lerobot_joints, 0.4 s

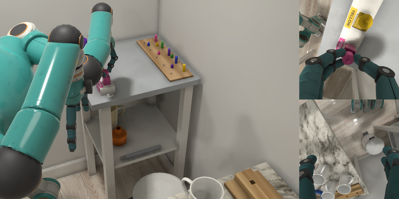R joints 134 81 -58 126 130 -106 -6, 331 -184 241, 0 0 -100, 0 100 0, 126, tips 0 -75 146, 12 74 147, -12 74 147. L joints 135 -20 95 139 -104 -99 133, 345 306 89, 0 0 -100, 71 70 0, 14, tips 0 16 145, 12 -14 147, -12 -15 147. Torso joints 361. Base. Camera 504 -875 847, 1 80 -60, 100 0 2
{"right_j1.pos": 134.3, "right_j2.pos": 81.2, "right_j3.pos": -57.6, "right_j4.pos": 126.3, "right_j5.pos": 130.4, "right_j6.pos": -105.9, "right_j7.pos": -5.6, "right_grip.pos": 100, "right_thumb_x.pos": 0.0, "right_thumb_y.pos": -74.9, "right_thumb_z.pos": 145.6, "right_index_x.pos": 11.5, "right_index_y.pos": 73.6, "right_index_z.pos": 146.7, "right_middle_x.pos": -11.5, "right_middle_y.pos": 73.6, "right_middle_z.pos": 146.7, "left_j1.pos": 135.2, "left_j2.pos": -19.9, "left_j3.pos": 95.0, "left_j4.pos": 138.8, "left_j5.pos": -104.2, "left_j6.pos": -98.6, "left_j7.pos": 132.5, "left_grip.pos": 11, "left_thumb_x.pos": 0.0, "left_thumb_y.pos": 15.8, "left_thumb_z.pos": 145.3, "left_index_x.pos": 11.5, "left_index_y.pos": -14.3, "left_index_z.pos": 146.8, "left_middle_x.pos": -11.5, "left_middle_y.pos": -15.5, "left_middle_z.pos": 146.5, "t1.pos": 361.2, "forward.pos": 0.0, "left.pos": 0.0, "turn_left.pos": 0.0}

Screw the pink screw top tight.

{"right_j1.pos": 134.3, "right_j2.pos": 81.2, "right_j3.pos": -57.6, "right_j4.pos": 126.3, "right_j5.pos": 130.4, "right_j6.pos": -105.9, "right_j7.pos": -5.6, "right_grip.pos": 100, "right_thumb_x.pos": 0.0, "right_thumb_y.pos": -74.9, "right_thumb_z.pos": 145.6, "right_index_x.pos": 11.5, "right_index_y.pos": 73.6, "right_index_z.pos": 146.8, "right_middle_x.pos": -11.5, "right_middle_y.pos": 73.6, "right_middle_z.pos": 146.8, "left_j1.pos": 139.1, "left_j2.pos": -19.6, "left_j3.pos": 99.4, "left_j4.pos": 138.3, "left_j5.pos": -104.8, "left_j6.pos": -95.2, "left_j7.pos": 83.7, "left_grip.pos": 0, "left_thumb_x.pos": 0.0, "left_thumb_y.pos": 2.3, "left_thumb_z.pos": 139.6, "left_index_x.pos": 11.5, "left_index_y.pos": -4.1, "left_index_z.pos": 142.7, "left_middle_x.pos": -11.5, "left_middle_y.pos": -4.4, "left_middle_z.pos": 142.4, "t1.pos": 361.2, "forward.pos": -0.1, "left.pos": 0.0, "turn_left.pos": 0.0}
